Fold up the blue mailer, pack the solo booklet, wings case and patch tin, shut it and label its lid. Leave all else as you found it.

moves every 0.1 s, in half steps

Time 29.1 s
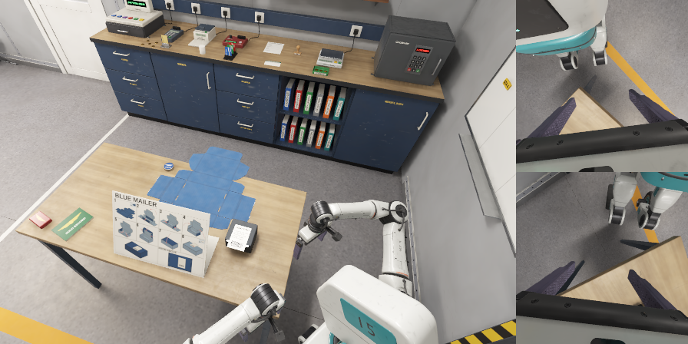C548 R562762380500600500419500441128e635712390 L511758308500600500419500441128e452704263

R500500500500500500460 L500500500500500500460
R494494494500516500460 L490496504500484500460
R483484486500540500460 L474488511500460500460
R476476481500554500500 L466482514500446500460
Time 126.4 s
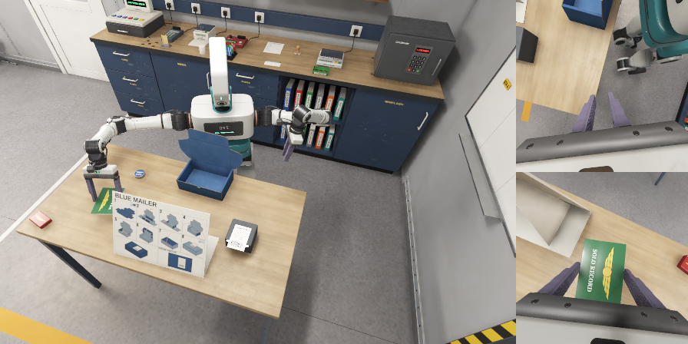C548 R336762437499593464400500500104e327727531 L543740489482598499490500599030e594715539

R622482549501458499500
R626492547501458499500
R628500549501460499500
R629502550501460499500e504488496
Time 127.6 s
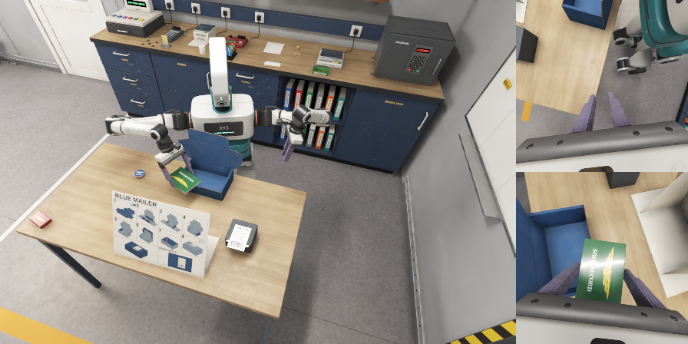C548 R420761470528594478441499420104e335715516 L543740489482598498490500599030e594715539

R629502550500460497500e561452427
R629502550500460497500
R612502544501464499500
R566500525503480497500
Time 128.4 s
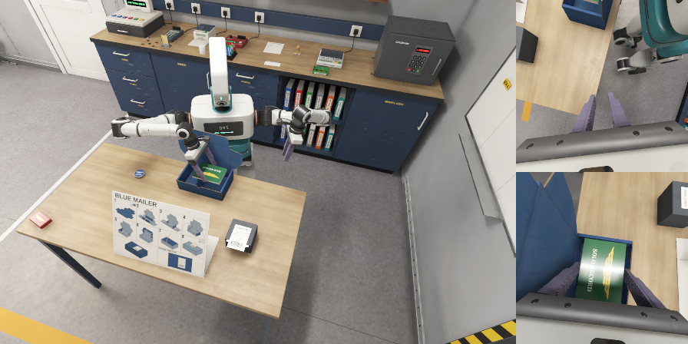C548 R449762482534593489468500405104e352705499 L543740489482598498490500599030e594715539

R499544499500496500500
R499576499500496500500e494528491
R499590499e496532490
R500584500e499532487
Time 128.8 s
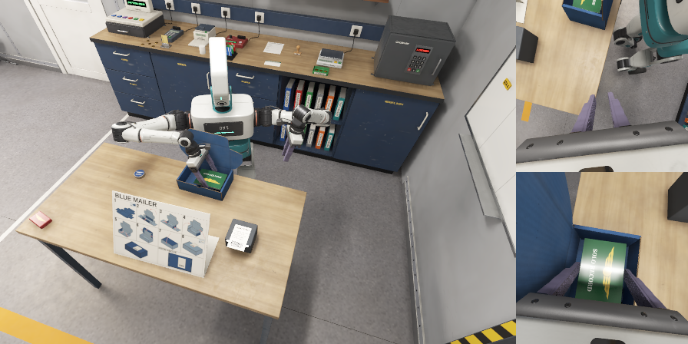C548 R449776481534593490471500404104e351711497 L543740489482598498490500599030e594715539

R500562500e502524490
R500538500500500500510
R500516500500500500507
hold
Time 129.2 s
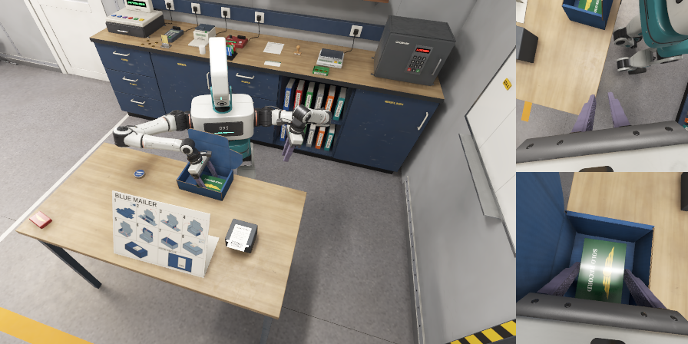C548 R449785481534593490470500404104e351714495 L543740489482598498490500599030e594715539

hold
hold
hold
hold
hold
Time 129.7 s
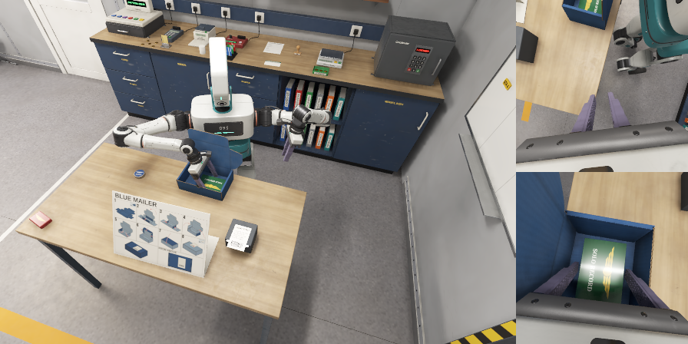C548 R449785481534593490470500404111e351714495 L543740489482598498490500599030e594715539

R500442500
R499384499
R497362500
R490374498500502500514e498452524
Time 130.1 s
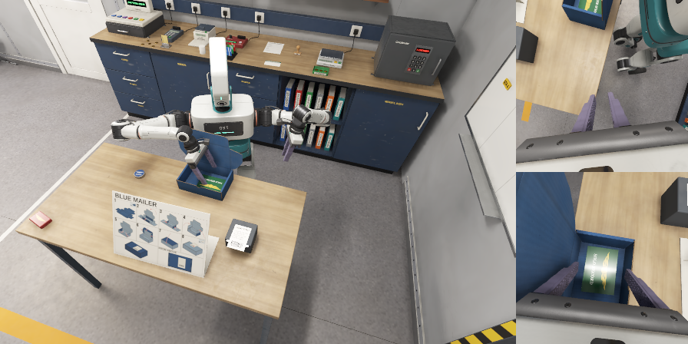C548 R448762481534593489470500405111e351708498 L543740489482598498490500599030e594715539

R456408489497510500500e471476542
R418448479493522498500e442510561
R387478470492530497500e425540578
R372494465492532497500e422560589
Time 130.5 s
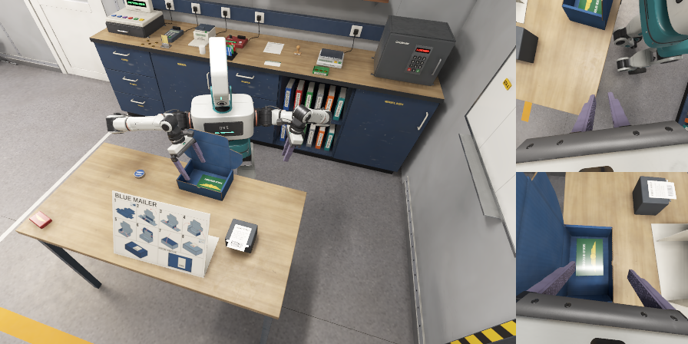C548 R430752476534592479454496411125e340708511 L543740489482598498490500599030e594715539

R366502465492534497500e430568595
R366504465490534498500
R366504465490536498500
R365504464490536498500
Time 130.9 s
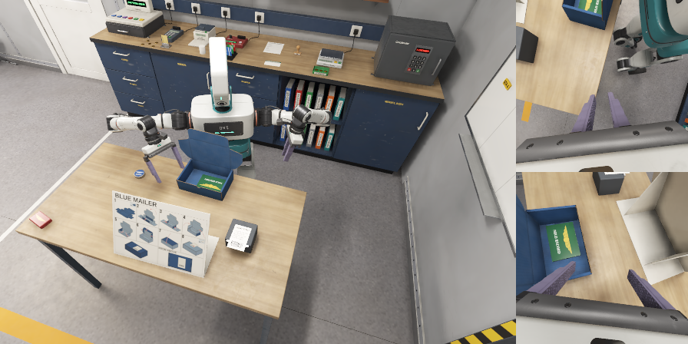C548 R401753469529589464433492426125e328724531 L543740489482598498490500599030e594715539

R365502464490534498500
R363502465490534498500
R363504465490536498500
R365502464490536498500e501538544
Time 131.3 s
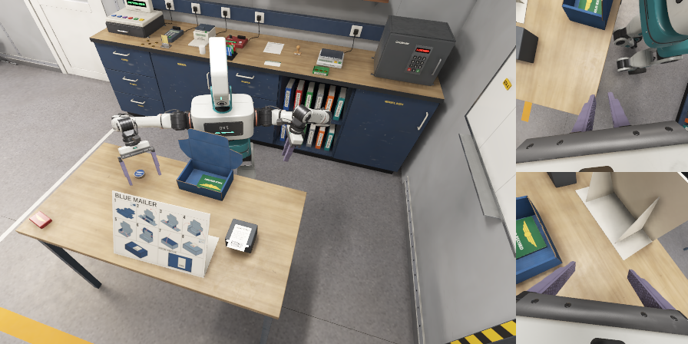C548 R372753461521585451416490446125e325735547 L543740489482598498490500599030e594715539

R365502464490536498500
R365502464490536498500
R365504464490536498500
R365502464490536498500
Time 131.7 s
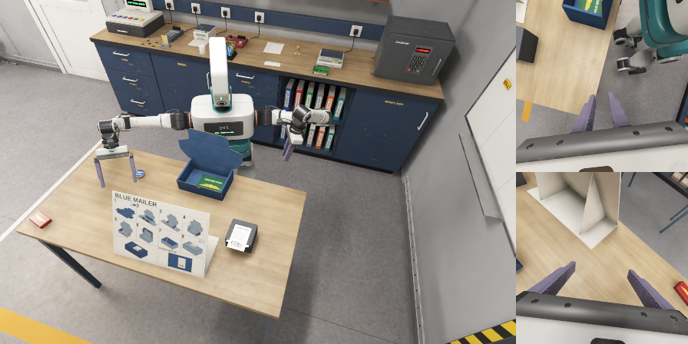C548 R343754453509581442405490470125e325741554 L543740489482598498490500599030e594715539

R362502464490536498500e501508504
R362500464490536498500e500504497
R365502464489536500500e500500494
R366502462489536500500
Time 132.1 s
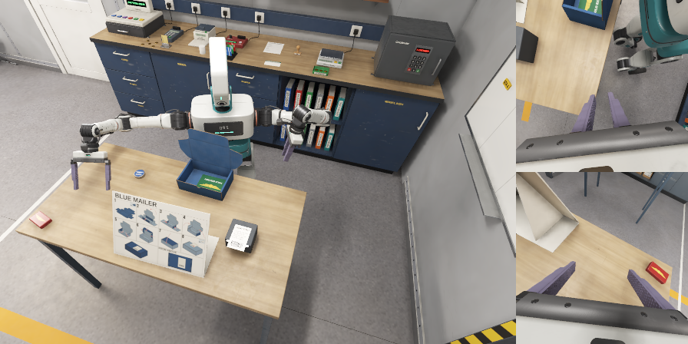C548 R314754446495577436400491496125e325741553 L543739489482598498490500599030e594715539

R366502462490536498500
R366506465490536498500
R372514465489536500500
R379526467489536500500
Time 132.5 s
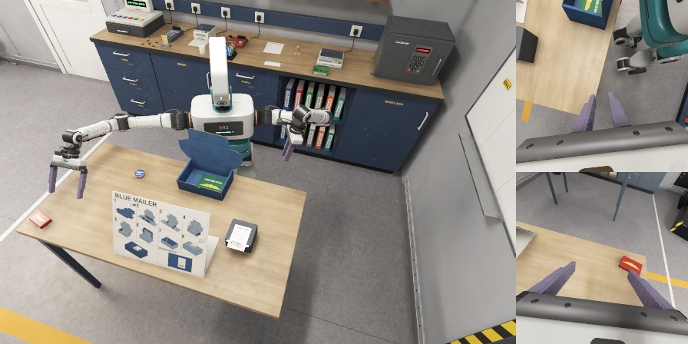C548 R286757439481572434403494523125e325737549 L543740489482598498490500599030e594715539

R382546467489536500500
R383564468489536500500
R390580470490536498500
R404582473490534498500
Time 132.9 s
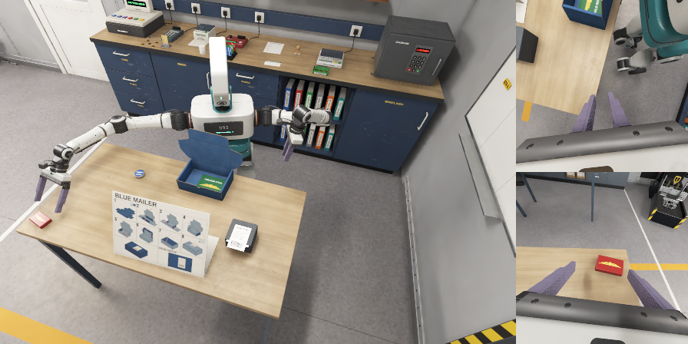C548 R262771432466569436412499547125e325733540 L543740489482598498490500599030e594715539

R439550483493522501500
R476516495
R496500499
hold
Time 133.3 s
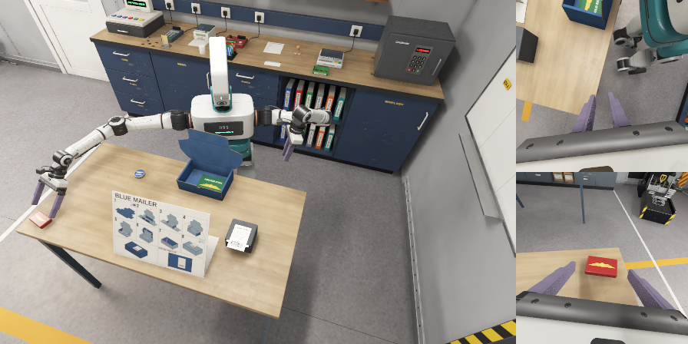C548 R257776431461567437415500553125e326732535 L543740489482598498490500599030e594715539

R499504496
R490520481
R479536467500498500500
R475538463
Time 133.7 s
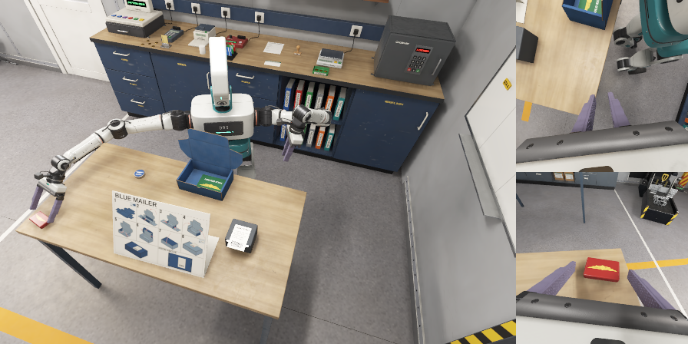C548 R254781426462567437414500552125e328731528 L543740489482598498490500599030e594715539

R479530470
R489516483
hold
hold
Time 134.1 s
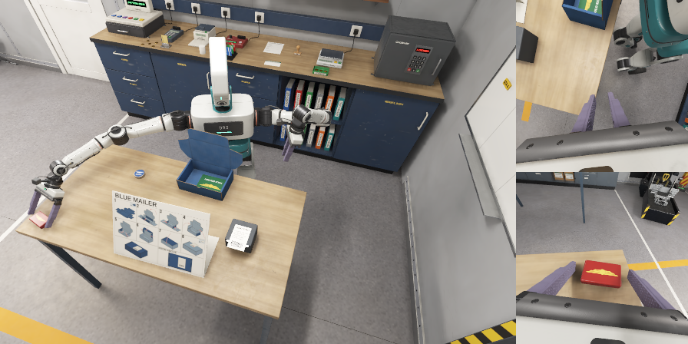C548 R252784423462567436414500552125e332732518 L543740489482598498490500599030e594715539

R499500501500502500460
R500502500500502500460
R500502500500500500460
R500500500500500500466
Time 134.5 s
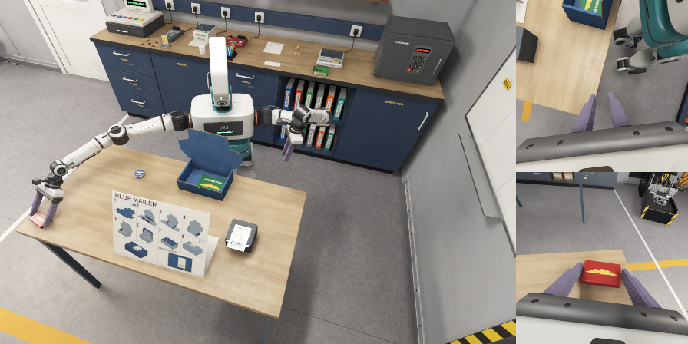C548 R252784423461567437415500552089e332732519 L543740489482598498490500599030e594715539

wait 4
R500500500500500500490
hold
hold
R514470509500498500500
R531442520
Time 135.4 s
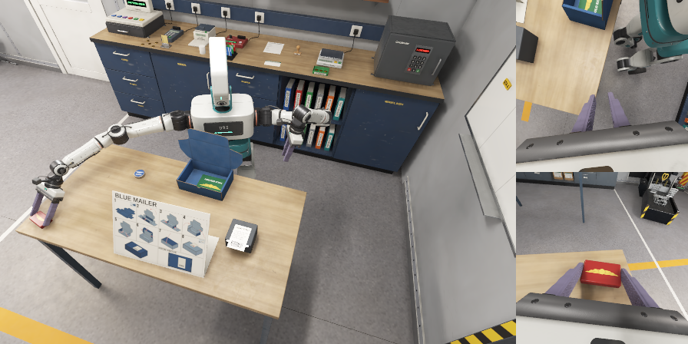C548 R253784423461567437415500552089e330731521 L543740489482598498490500599030e594715539

R559440529500490500500
R586460531499478499500
R604468536499472499500
R615468542500468500500e493544590
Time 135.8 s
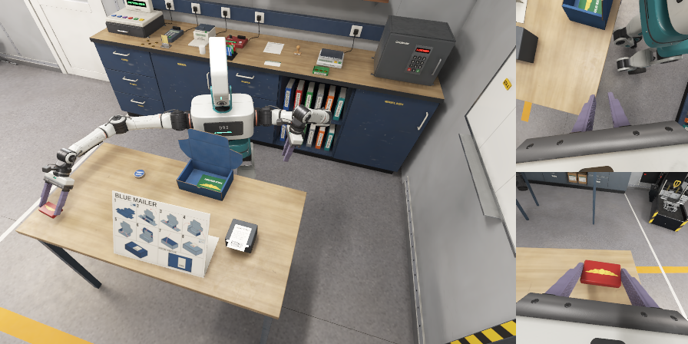C548 R270772431469567432409500541089e325734543 L543740489482598499490500599030e594715539

R625468543501466499500e500546578
R628470543500466497500
R628470543500464497500
R625470543501464499500
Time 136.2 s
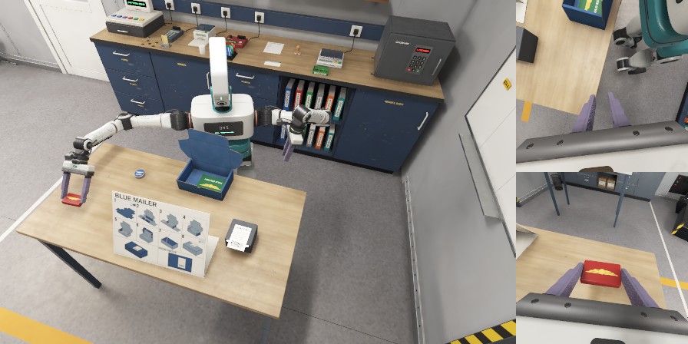C548 R293766439484566427402499521089e326743559 L543740489482598499490500599030e594715539

R625470543501466499500e509524538
R628470543501466499500e509526530
R628470543501464499500e508520523
R628470543501464499500e507514519
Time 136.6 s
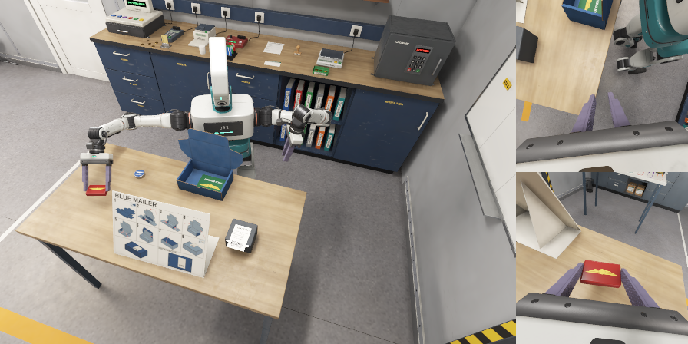C548 R324758450504566425400499494089e328748566 L543740489482598498490500599030e594715539

R600478534501472499500e504508510
R549490516
R513498504
hold
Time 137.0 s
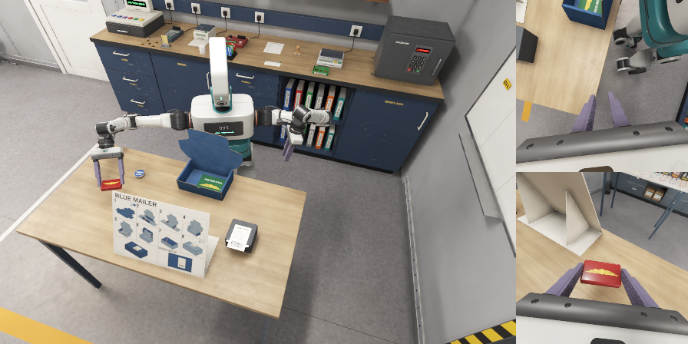C548 R336755454513567427402499482089e328749568 L543740489482598498490500599030e594715539

hold
B500500496
B500500484
B500500468
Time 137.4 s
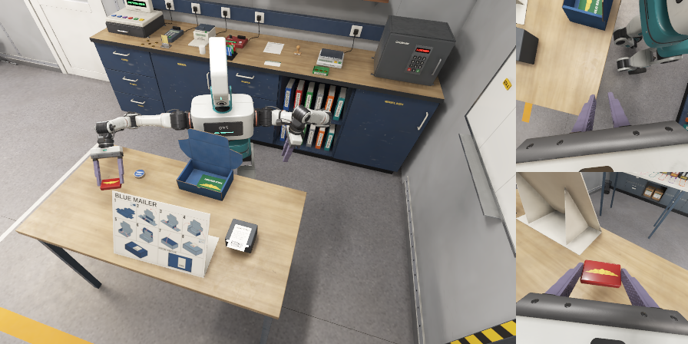C548 R334755457512567427401500484089e328749570 L542740487482598499492500600030e593715536

R499500501 L499500499 B500500453
B500500442
R499500501 L499500499 B500500435
R499498501 B500500432
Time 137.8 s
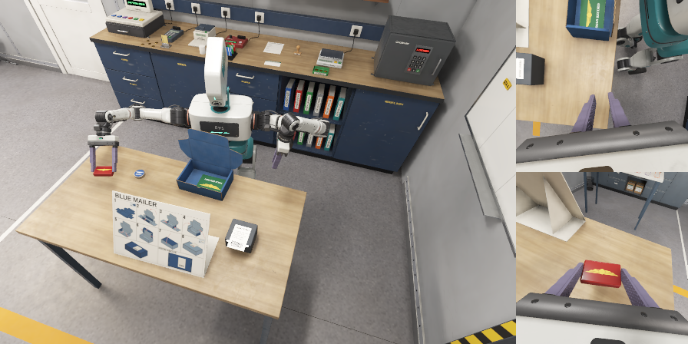C548 R317755479500567426400500500089e330749592 L527740475482598502508500600030e586715515

B500500435
B500500443
B500500454
R501500499 B500500469
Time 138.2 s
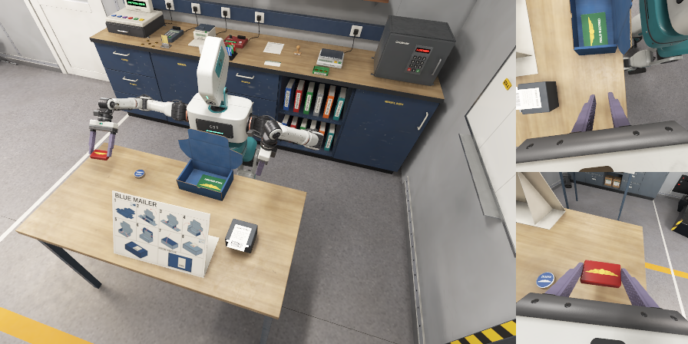C548 R304755506487567427402500518089e337749615 L509740465483598505526500597030e574715493

L501500501 B500500486
R503500497
hold
hold
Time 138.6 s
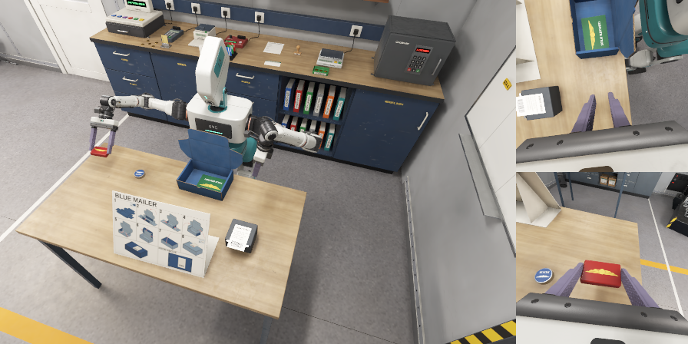C548 R303755510485567427402500520089e338749618 L507740464483598505528500596030e573715491

hold
R553502477500486500500
R605506454500470500500e490492487
R627508444500464500500e486490483
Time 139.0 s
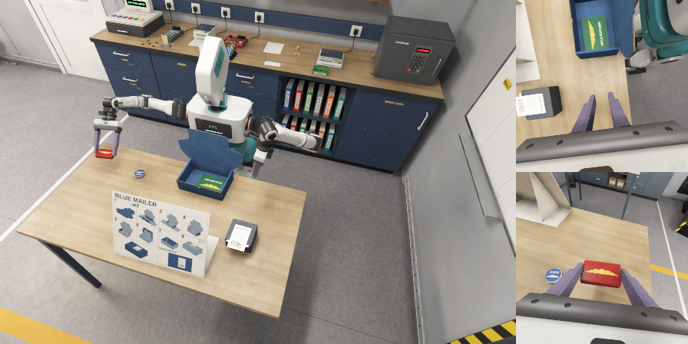C548 R313756505492567426400499510089e337748617 L507740464483598505528500596030e573715491

R625506443499464499500e481486474
R625506446500464500500e477482467
R627506444500464500500
R627506444499464499500
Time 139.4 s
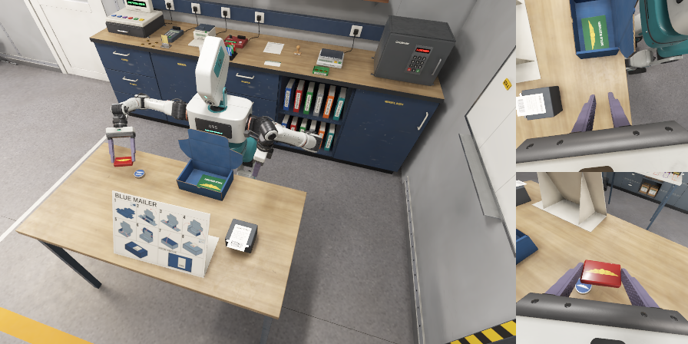C548 R341757493512567427401499483089e332744610 L507740464483598505528500596030e573715491

R625506446499464499500
R627504453499464499500
R627504458499464499500
R629504464499464499500
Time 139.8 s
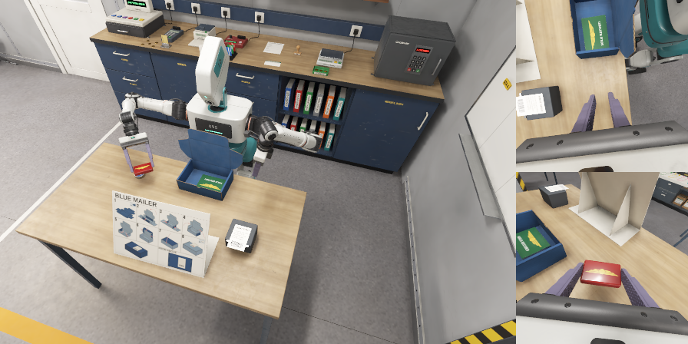C548 R368759482531567433409499458089e325734597 L507740464483598505528500596030e573715491

R631502471500466500500
R632500478500466500500
R633500485499464499500e496450409
R634500492499464499500
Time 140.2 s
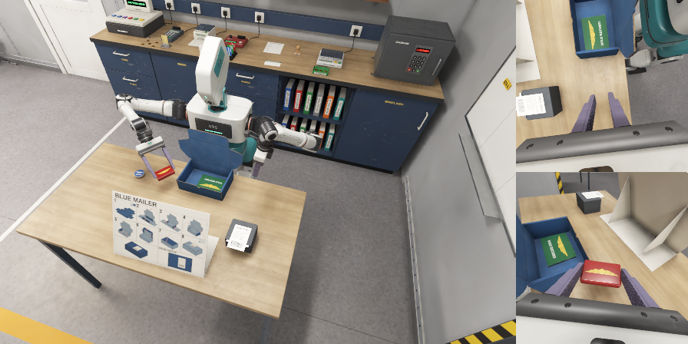C548 R397760477547567443423500436089e323724577 L507740464483598505528500596030e573715491

R636498497499464499500
R639500500500464497500
R636498499499466499500e533458387
R637498501499466499500e546456386
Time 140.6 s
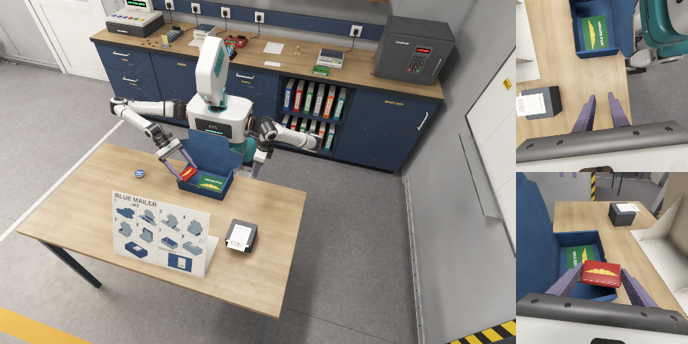C548 R426760477561568458443500418089e327714553 L507740464483598505528500596030e573715491

R637496501499464499500
R637496501499464499500
R627496499499468499500
R581498500499480499500
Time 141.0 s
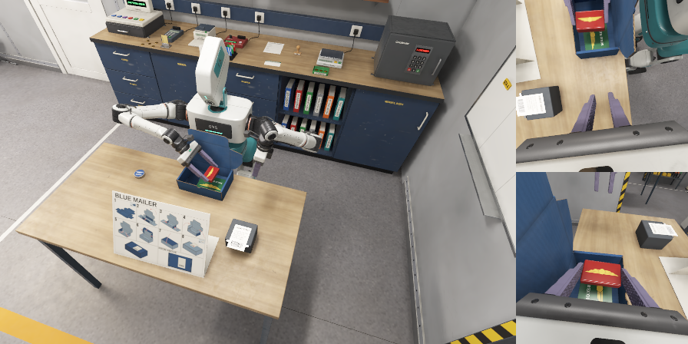C548 R455760478569568475466500406089e342709528 L507740464483598505528500596030e573715491

R530498499
hold
hold
hold
